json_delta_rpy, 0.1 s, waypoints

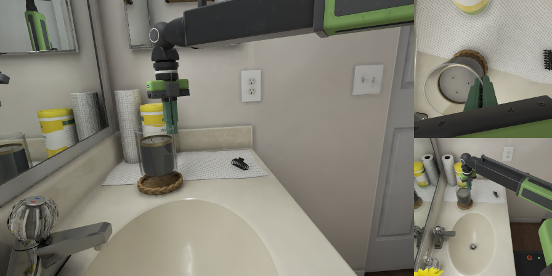R 505 633 971, 0 0 -100, 45 -89 1, 4. Camera -162 556 1111, 97 -4 -25, -5 -100 -5

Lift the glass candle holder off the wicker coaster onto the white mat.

{"arm": {"position": {"x": -0.4, "y": 0.3, "z": -0.1}, "rotation": {"roll": 0.8, "pitch": 0.4, "yaw": 0.0}, "grip": 0.00}}
